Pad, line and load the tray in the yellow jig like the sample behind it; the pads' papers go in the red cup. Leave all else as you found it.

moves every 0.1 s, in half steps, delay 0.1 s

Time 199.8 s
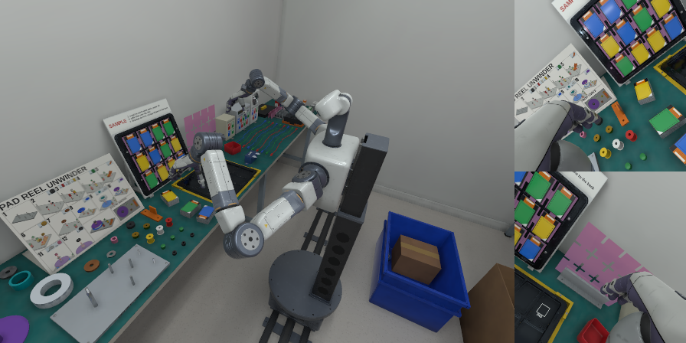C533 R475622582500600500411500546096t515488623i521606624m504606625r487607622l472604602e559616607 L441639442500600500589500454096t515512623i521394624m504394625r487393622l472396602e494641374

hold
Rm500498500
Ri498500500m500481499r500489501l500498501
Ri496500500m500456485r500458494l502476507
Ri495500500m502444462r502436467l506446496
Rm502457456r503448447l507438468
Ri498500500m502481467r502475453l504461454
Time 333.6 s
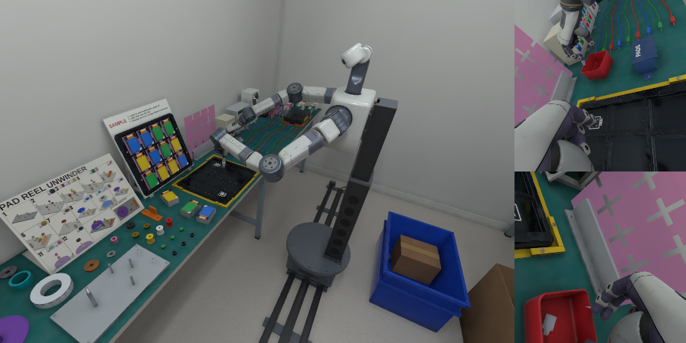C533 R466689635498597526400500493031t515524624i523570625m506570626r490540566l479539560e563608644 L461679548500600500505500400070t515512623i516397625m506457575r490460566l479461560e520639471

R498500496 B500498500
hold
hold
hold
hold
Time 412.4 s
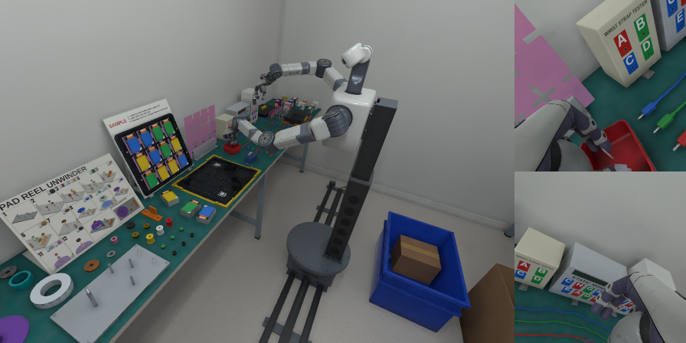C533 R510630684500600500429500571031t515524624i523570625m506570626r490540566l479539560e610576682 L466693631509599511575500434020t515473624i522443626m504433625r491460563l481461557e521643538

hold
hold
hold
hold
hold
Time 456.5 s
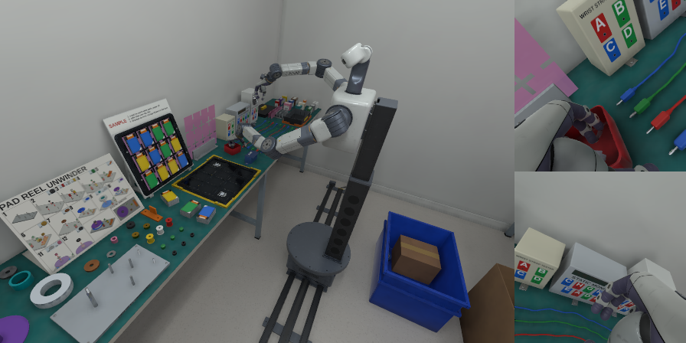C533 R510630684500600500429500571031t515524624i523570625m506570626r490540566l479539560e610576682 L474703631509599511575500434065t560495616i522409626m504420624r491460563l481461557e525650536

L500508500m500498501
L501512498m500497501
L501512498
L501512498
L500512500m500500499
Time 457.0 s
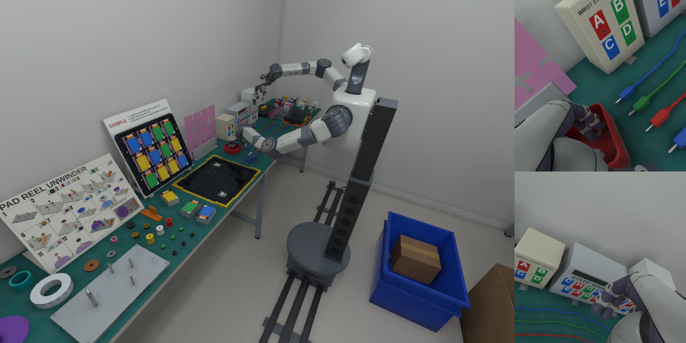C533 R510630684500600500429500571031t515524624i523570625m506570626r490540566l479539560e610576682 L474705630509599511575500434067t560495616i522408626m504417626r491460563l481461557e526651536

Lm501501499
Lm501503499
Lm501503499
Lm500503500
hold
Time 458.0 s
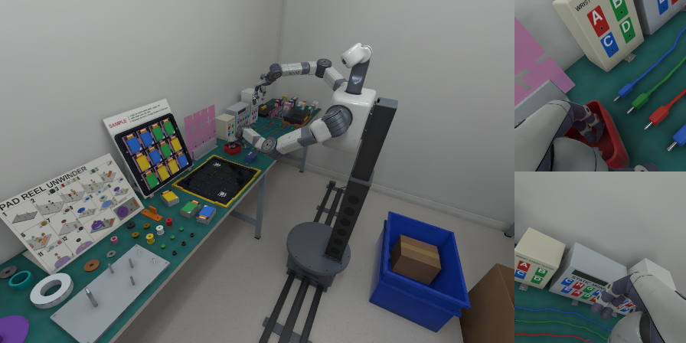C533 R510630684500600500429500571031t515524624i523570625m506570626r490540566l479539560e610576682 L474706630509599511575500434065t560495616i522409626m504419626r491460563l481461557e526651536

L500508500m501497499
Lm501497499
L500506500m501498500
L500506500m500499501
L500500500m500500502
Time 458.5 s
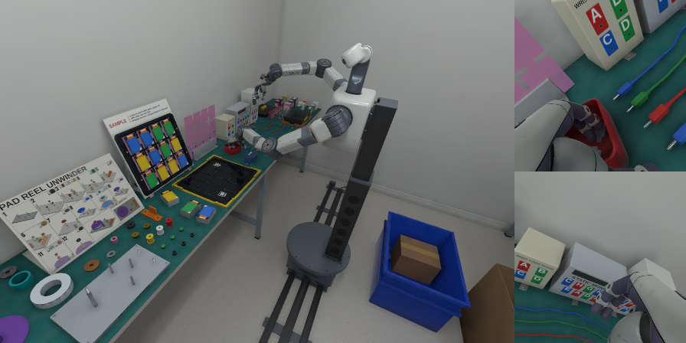C533 R510630684500600500429500571031t515524624i523570625m506570626r490540566l479539560e610576682 L474707630509599511575500434066t560495616i522408626m505417624r491460563l481461557e526651536

Lm499502502
Lm498502502
Lm498503501
hold
Lm500502499
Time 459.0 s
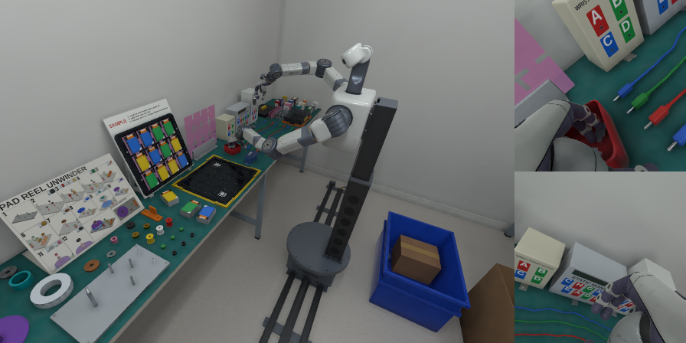C533 R510630684500600500429500571031t515524624i523570625m506570626r490540566l479539560e610576682 L474707631509599511575501434066t560495616i522408626m503419626r491460563l481461557e526651536

Lm501500498
Lm502498498
Lm503497498
Lm502496499
Lm501496501
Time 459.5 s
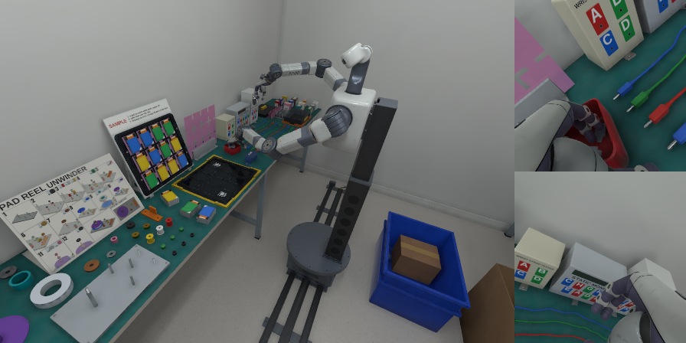C533 R510630684500600500429500571031t515524624i523570625m506570626r490540566l479539560e610576682 L474707630509599511575500434066t560495616i522408626m505418624r491460563l481461557e526651536

Lm499500501
Lm498502502
Lm497505502
Lm496506502
Lm497506502
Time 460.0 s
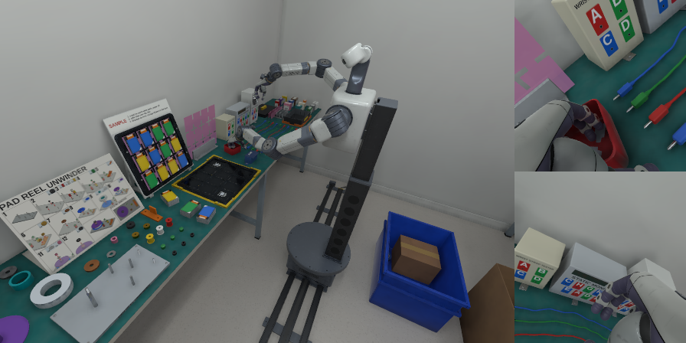C533 R510630684500600500429500571031t515524624i523570625m506570626r490540566l479539560e610576682 L474707631509599511575500434066t560495616i522409626m504418626r491460563l481461557e526651536

Lm499504500
Lm501501499
Lm504496498
Lm504495498
Lm504494498
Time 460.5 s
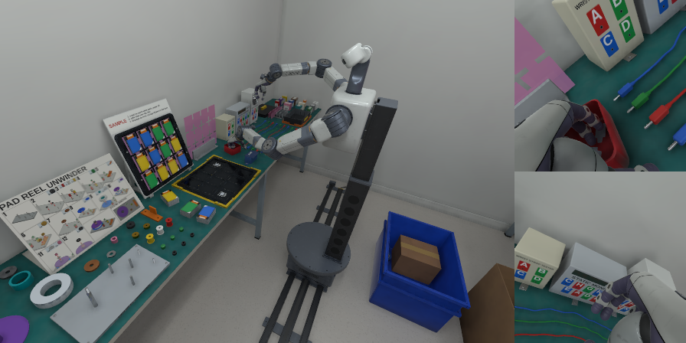C533 R510630684500600500429500571031t515524624i523570625m506570626r490540566l479539560e610576682 L474707630509599511575500434064t560495616i522409626m503422625r491460563l481461557e526651536

L502494501m503493499
L502484501m501496500
L500472500m498501501
L500464500m497504502
L501454498
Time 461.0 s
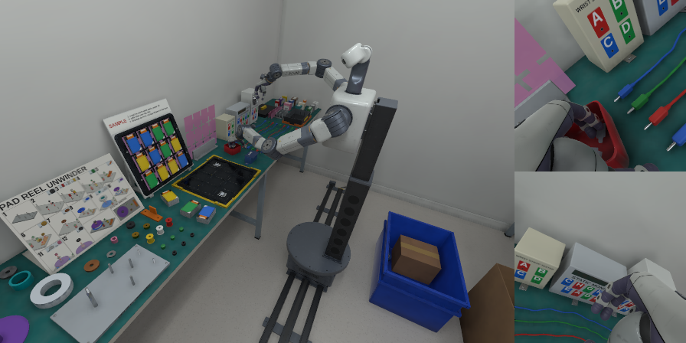C533 R510630684500600500429500571031t515524624i523570625m506570626r490540566l479539560e610576682 L474705630509599511575500434068t560495616i522409626m506414624r491460563l481461557e526651536

L501448498
L501448498
L501456498
L501472498
hold
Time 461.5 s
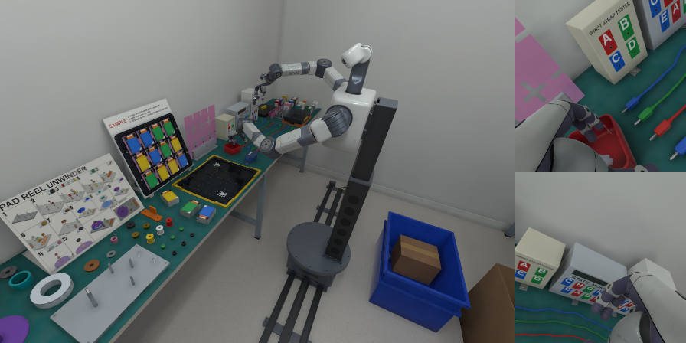C533 R510630684500600500429500571031t515524624i523570625m506570626r490540566l479539560e610576682 L474694630509599511575500434066t560495616i522409626m504418626r491460563l481461557e523649534

hold
hold
hold
hold
hold
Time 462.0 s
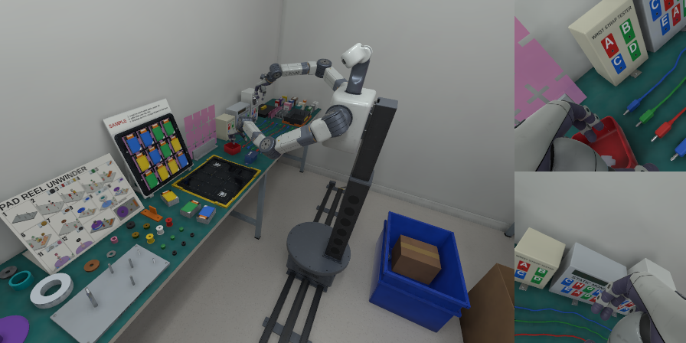C533 R510630684500600500429500571031t515524624i523570625m506570626r490540566l479539560e610576682 L474692630509599511575500434066t560495616i522409626m504418626r491460563l481461557e523649533

hold
hold
L498510496
L496520492
L494528488
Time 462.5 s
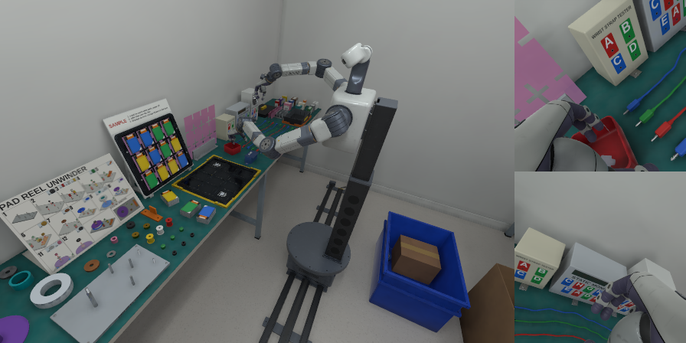C533 R510630684500600500429500571031t515524624i523570625m506570626r490540566l479539560e610576682 L474693630509599511575500434066t560495616i522409626m504418626r491460563l481461557e523649533

L493526490
L491526488
L493524490
L496522495
L500518500
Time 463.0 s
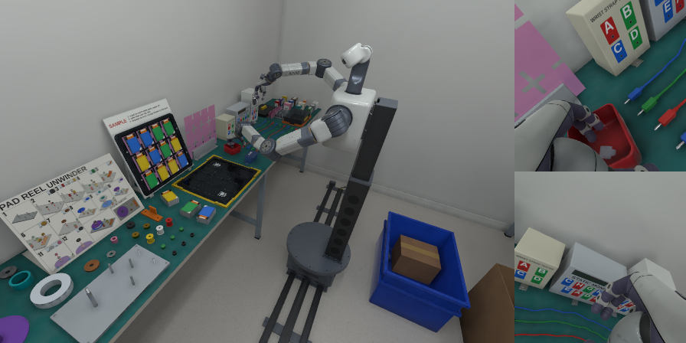C533 R510630684500600500429500571031t515524624i523570625m506570626r490540566l479539560e610576682 L472699627509599511575500434066t560495616i522409626m504418626r491460563l481461557e524651532

L504514505
L504512508
L504512508
L504512508
L504512508
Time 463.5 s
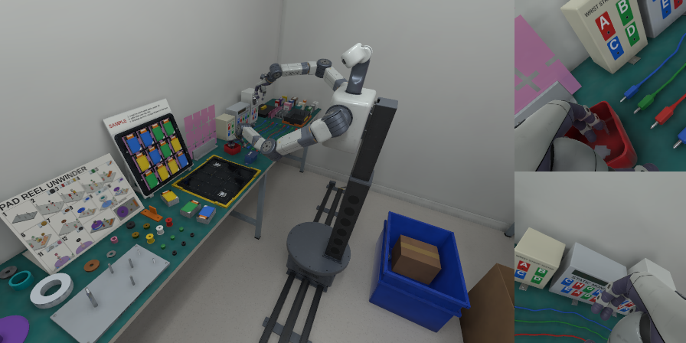C533 R510630684500600500429500571031t515524624i523570625m506570626r490540566l479539560e610576682 L473703628509599511575500434066t560495616i522408626m504418626r491460563l481461557e525651533

L506510509
L504510508
L504510505
L500510503
L502510501
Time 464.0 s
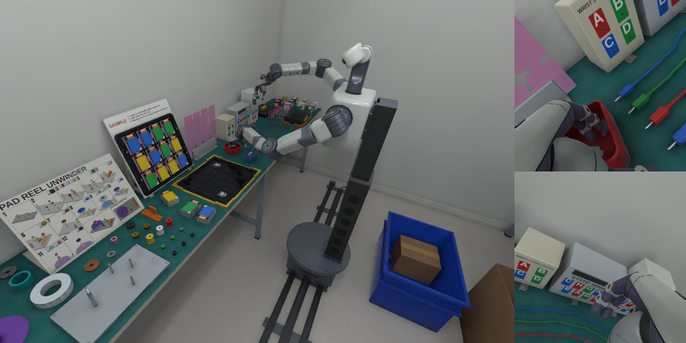C533 R510630684500600500429500571031t515524624i523570625m506570626r490540566l479539560e610576682 L474705630509599511575500434066t560495616i522408626m504418626r491460563l481461557e526651535

hold
hold
hold
L500492497
L499482494
L499476492
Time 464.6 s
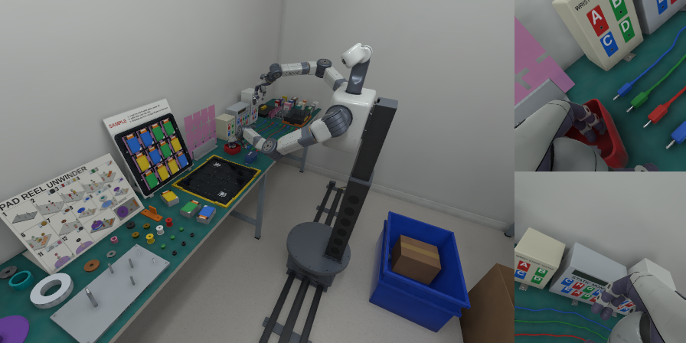C533 R510630684500600500429500571031t515524624i523570625m506570626r490540566l479539560e610576682 L474706630509599511575500434066t560495616i522408626m504418626r491460563l481461557e527652535

L499472492
L497462488
L495450486
L494446485e478484479
L494454488
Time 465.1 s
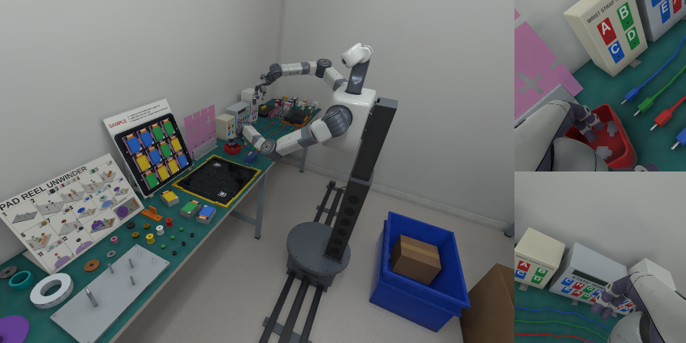C533 R510630684500600500429500571031t515524624i523570625m506570626r490540566l479539560e610576682 L473697627509599511575500434066t560495616i522409626m504418626r491460563l481461557e523650531

L496472492
hold
hold
hold
L499484494499512502500
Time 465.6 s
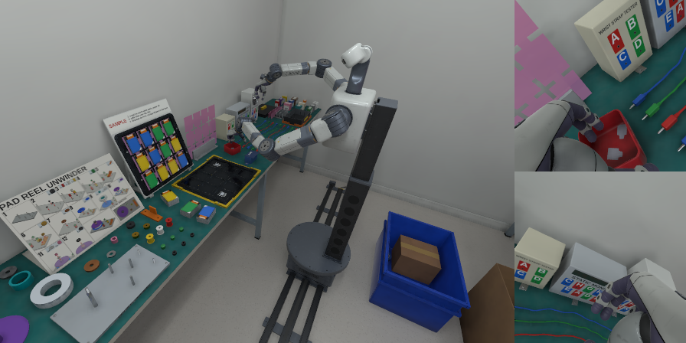C533 R510630684500600500429500571031t515524624i523570625m506570626r490540566l479539560e610576682 L473692626509599511575500434066t560495616i522409626m504418626r491460563l481461557e522649529

L500466487498524503500
L500456477496540505500
L499462472496550505500
L498472469498560506500
L500484467498562506500
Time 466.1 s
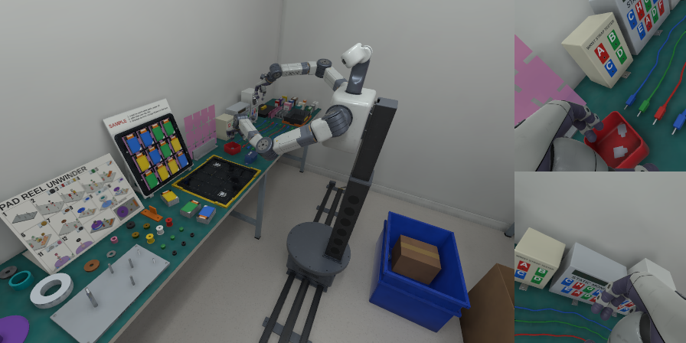C533 R510630684500600500429500571031t515524624i523570625m506570626r490540566l479539560e610576682 L473684621508599506555501416066t560495616i522409626m504418626r491460563l481461557e518646525

L501490466497564508500
L501490466498566509500
L499490464498566509500
L499492464500564507500
L500492470498560506500
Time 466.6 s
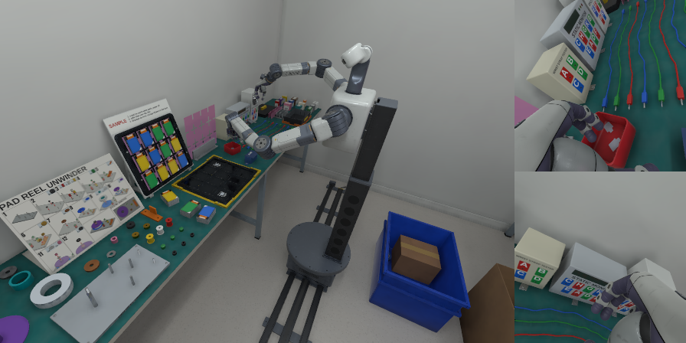C533 R510630684500600500429500571031t515524624i523570625m506570626r490540566l479539560e610576682 L473682613504600501505501400066t560495616i522409626m504418626r491460563l481461557e515642521

L500494473498552506500
L500494480498540506500
L499496484499528504500
L500498493499516502500
hold
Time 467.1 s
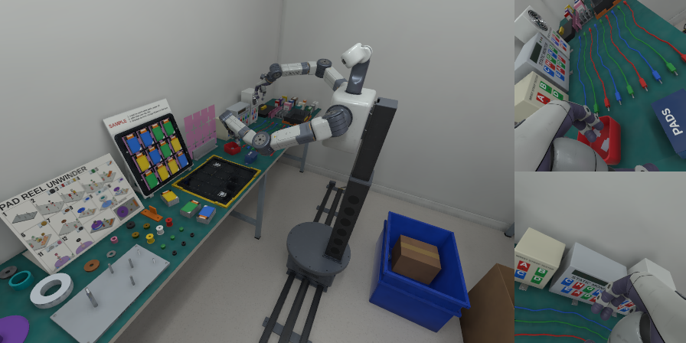C533 R510630684500600500429500571031t515524624i523570625m506570626r490540566l479539560e610576682 L473680608500600500469500405066t560495616i522409626m504418626r491460563l481461557e513637523

L500500500
hold
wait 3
Lt505489500i501491498m500496501r500500501
Lt521458486i502478494m500484501r499501516l501502504
Lt518428470i504459481m500457497r496477549l497496527
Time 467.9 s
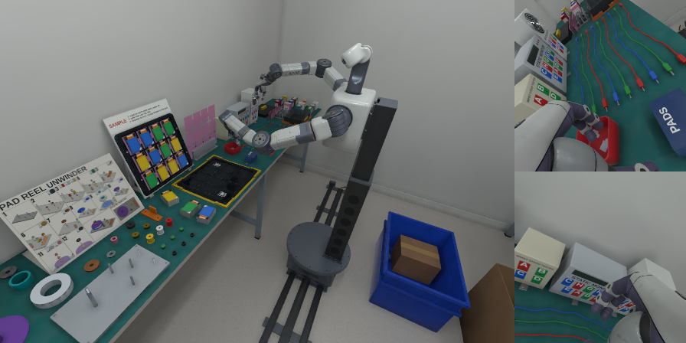C533 R510630684500600500429500571031t515524624i523570625m506570626r490540566l479539560e610576682 L473680608500600500469500405064t563490616i522404625m504416626r491460564l481461557e513637523

Lt491415460i504458474m500443484r490426551l486465546
Lt473436468i503472479m500452480r492396516l478425530
Lt475467483r495416487l481421502
Li501495495m500489491
Lt496497499m500492492r501490491l499481487
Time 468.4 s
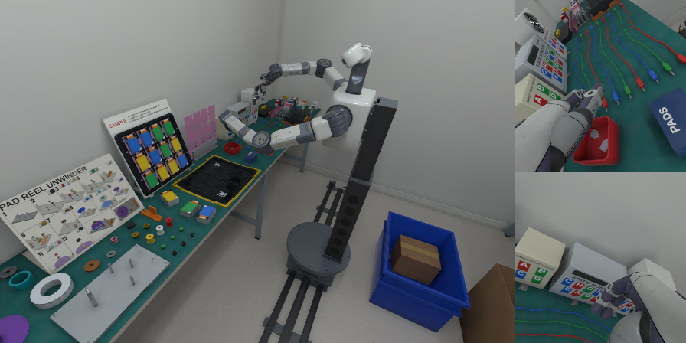C533 R510630684500600500429500571031t515524624i523570625m506570626r490540566l479539560e610576682 L473680608500600500469500405026t558397573i527358598m504352608r482358600l459383590e513637523

Lt498500501r501497497l501494495
B500506504
Lt498500501r500499499 B500516511
Lt494498500l500499499 B500528519
Lt496498500 B501540526
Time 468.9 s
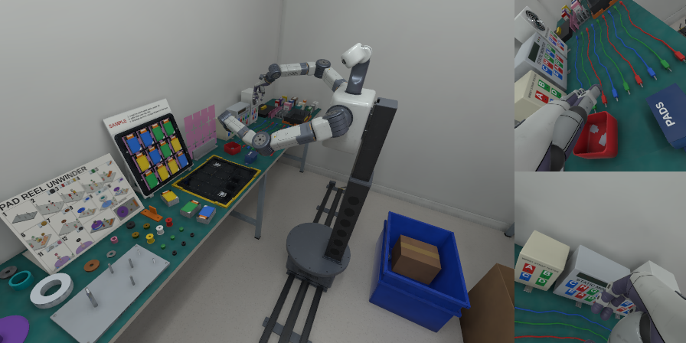C533 R507631680500600500428500570031t515524624i523570625m506570626r490540566l479539560e607576680 L470680602499600499471499404030t556396574i527356597m504346602r483355597l460377585e512637520

Lt501500500l500499499 B502550533
Ll500499499 B503559538
Lt501501500 B504564542
Lt501501500 B506567544
B509569546
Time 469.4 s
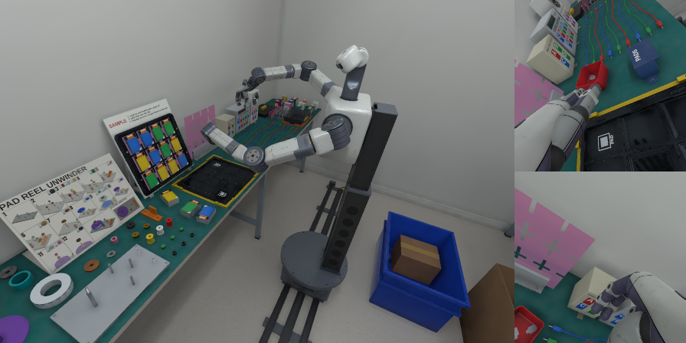C533 R474630632500600500419500558031t515524624i523570625m506570626r490540566l479539560e572576646 L449680550500600500485500401029t555396574i527356597m504346602r483355597l460376584e502637473

Lt501500500 B512569546
B513565544
B513560541
B514553537
Lt501500500 B513544531
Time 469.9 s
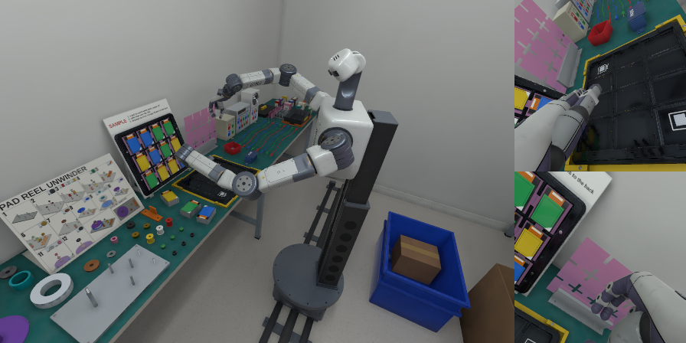C533 R445630584500600501412500547031t515524624i523570625m506570626r490540566l479539560e544576616 L432681500500600500499500400030t556396574i527356597m504346602r482355597l460376584e496637435

B511534524
B508522516
B504511508
Lt498499500
hold
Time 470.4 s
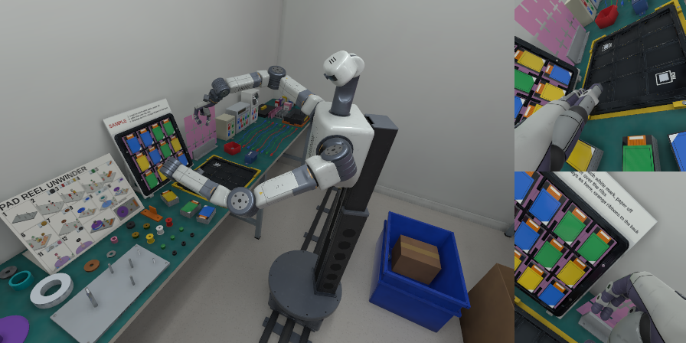C533 R432630561500600501409500541031t515524624i523570625m506570626r490540566l479539560e526576596 L425681477500600500505500400030t557397574i527356597m504346602r482355597l460376584e493637413

hold
Lt501500500
hold
hold
Lt499500500
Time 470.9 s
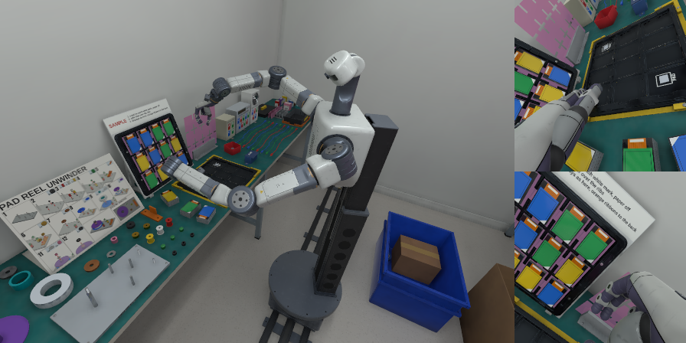C533 R433630562500600500409500541031t515524624i523570625m506570626r490540566l479539560e527576597 L425680478500600500505500400030t557397574i527356597m504346602r482355597l460376584e493637413

hold
Lt498499500
Lt499499500
Lt499499500
R495500516 Lt499500500
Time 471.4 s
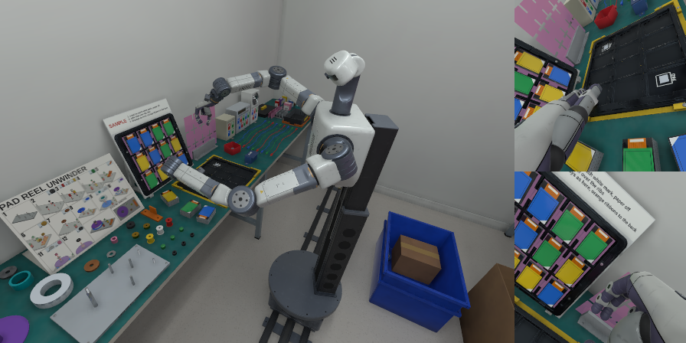C533 R433630562500600500409500541031t515524624i523570625m506570626r490540566l479539560e527576597 L425680478500600500505500400030t556396574i527356597m504346602r482355597l460376584e493637413

R490498543500502503500
R482498574502502504500 Lt497499500
R476496595502504507500 Lt499500500
R473498610504504508500e518510519
R470496613504504508500
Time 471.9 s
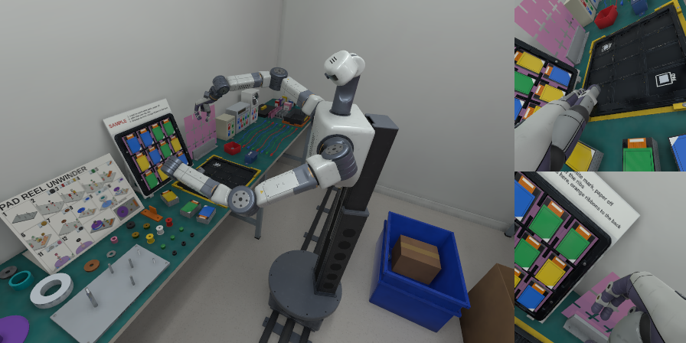C533 R429630576497600501410497542031t515524624i523570625m506570626r490540566l479539560e529578599 L425680478500600500505500400029t554396574i527356597m504346602r482355597l460376584e493637413

R472498614504502508500 Lt501500500
R470498613502502507500
R471504616502504507500
R469506614504504505500
R471508608504502505500e483518492
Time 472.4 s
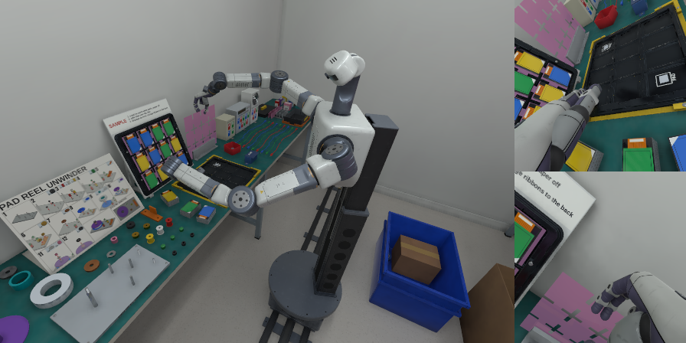C533 R422630604492600504411491545031t515524624i523570625m506570626r490540566l479539560e531582602 L425680478500600500505500400030t556396574i527356597m504346602r482355597l460376584e493637413

R473508602e478520486
R478508586502502504500e476518485
R484508565e475516484
R490504537
R495500516
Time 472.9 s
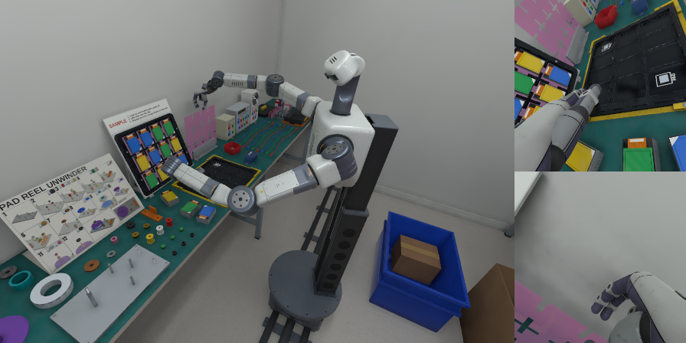C533 R417632625490599505412488545031t515524624i523570625m506570626r490540566l479539560e525587599 L425680478500600500505500400029t556396574i527356597m504346602r482355597l460376584e493637413

hold
hold
hold
R500518500
R498534499
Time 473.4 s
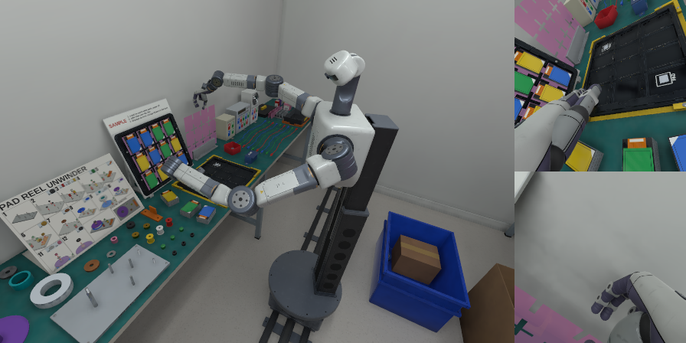C533 R416631625489599506412488545031t515524624i523570625m506570626r490540566l479539560e525587598 L425680478500600500505500400029t556396574i527356597m504346602r482355597l460376584e493637413

R498544499
R498538499
R500524500
R500510500
hold
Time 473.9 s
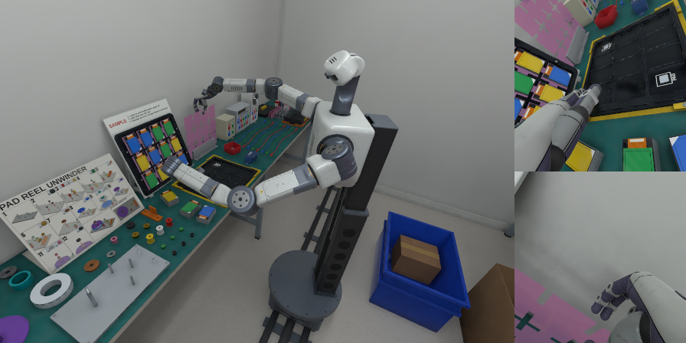C533 R416639625489599506412488545031t515524624i523570625m506570626r490540566l479539560e525591599 L425680478500600500505500400029t556396574i527356597m504346602r482355597l460376584e493637413

hold
Rt500504500i500495500m500494500
hold
Rt500504500i500495500m500494500
Rt500503500i500495500m500494500
Rt500503500i500495500m500494500
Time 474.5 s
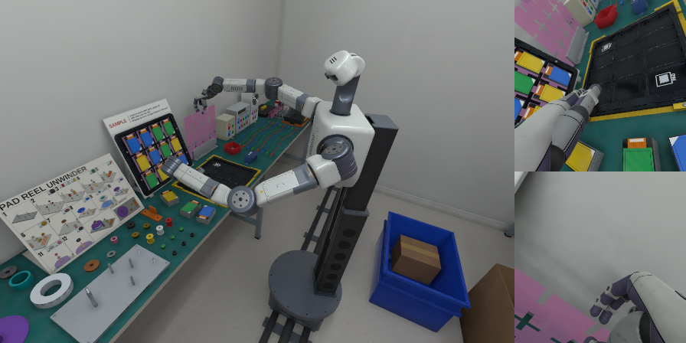C533 R416639625489599506412488545022t515528624i523565625m506564626r490540566l479539560e525591599 L425680478500600500505500400029t556396574i527356597m504346602r482355597l460376584e493637413

Rt500503501i500495500m500494500
Rt500504501i500495500m500494500
Rt500504500i500495500m500494500
Rt500506500i500495500m500494500
Rt500507500i500494500m500495500
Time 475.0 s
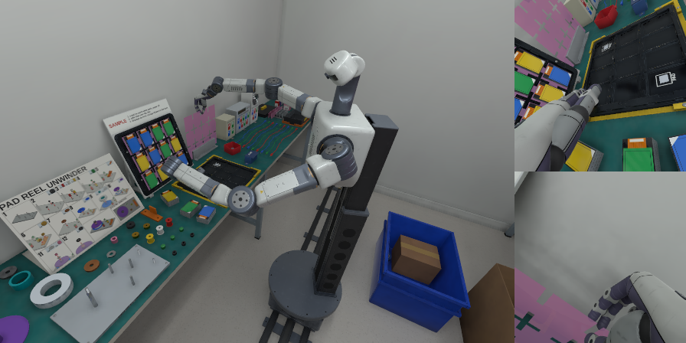C533 R416639625489599506412488545008t515533625i523557626m506555626r490540566l479539560e525591599 L425680478500600500505500400029t556396574i527356597m504346602r482355597l460376584e493637413

Ri500494500
Rt500506499m500498499
R500496500t500503499i500498499m500498499
R500478500t500506498i499498499m500496498r500500499l500500499
R500454500t501508497i499497498m499494497r500500497l500500497
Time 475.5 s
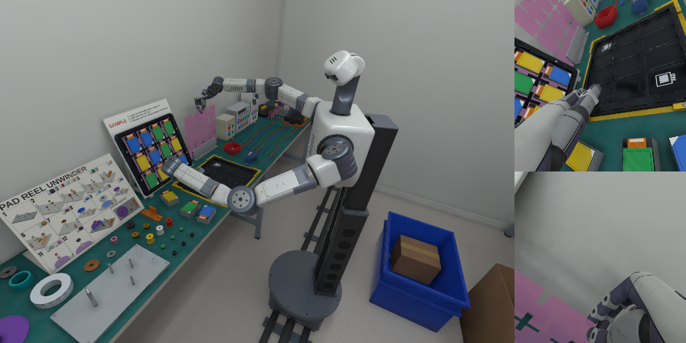C533 R416639625489599506412488545000t515539625i523551625m507551626r490540566l479539559e525590599 L425680478500600500505500400029t556396574i527356597m504346602r482355597l460376584e493637413

R500434500
R501428498i500497499m499495498r500500497
R506432495t501507498r500500497l501500498
R513440490500500497500t501508497i499496499m500494497l501501498
R532460477496500492500t502510497r500500497l501501498e529470514
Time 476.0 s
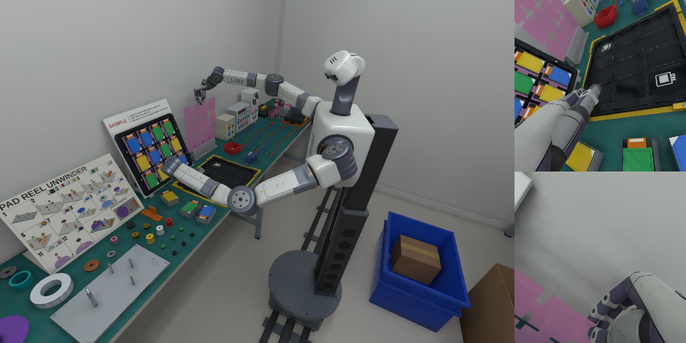C533 R417623624490599505412488545000t515540624i524551625m506549625r490540562l479540556e526584598 L425680478500600500505500400029t556396574i527356597m504346602r482355597l460376584e493637413

R552480461494500488500i499495498r500500497l500500498e542470527
R562496447492500487500i499495498l500500498
R557502440494500488500r500501497l500500498
R538508429494500491500l500501498
R518512416496500492500
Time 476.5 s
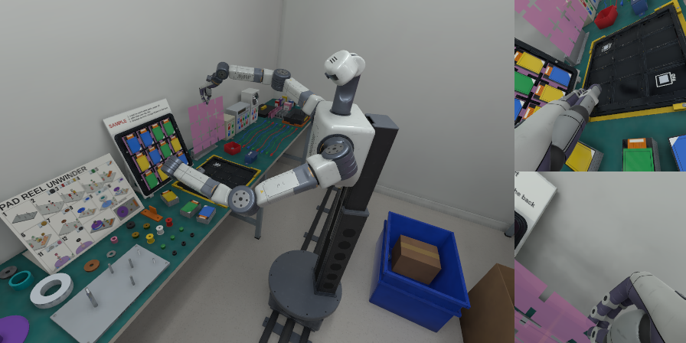C533 R430621612498600501411498546000t515540624i524550625m507549625r490540558l479540552e535580604 L426680478500600500505500400029t556396574i527356597m504346602r482355597l460376584e493637413

R499518404e488490489
R487518400t501507498i499497499m499497499r500501499l500501499e480488480
R482520397e468490473
R481520398r499502499e469492472
R481522398m499496498e464494468
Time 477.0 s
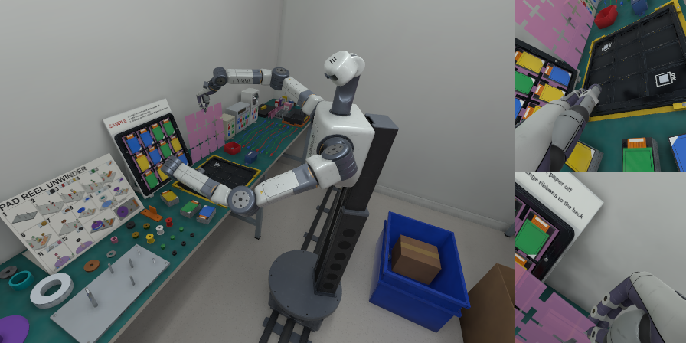C533 R428625591500600500411500546000t515540624i524551625m507549626r490542557l478542551e532578601 L425680478500600500505500400029t556396574i527356597m504346602r482355597l460376584e493637413

R482520401e462494464
R483520402e460496463
R484520411e463496462
R487520428
R490522450
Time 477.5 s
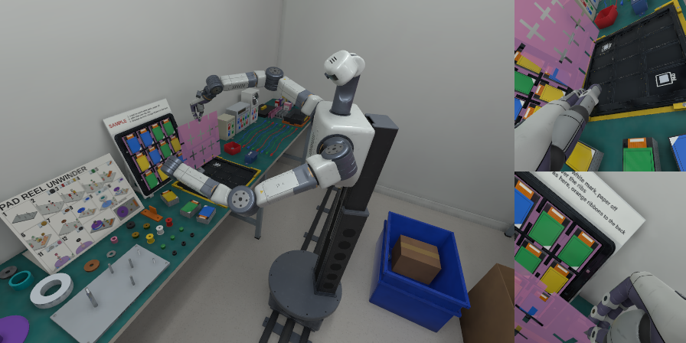C533 R424630569500600500411500546000t515540624i524551625m506549626r490543556l478542551e523577593 L425680478500600500505500400029t556396574i527356597m504346602r482355597l460376584e493637413

R496526475
R499528492
R500522500
hold
hold
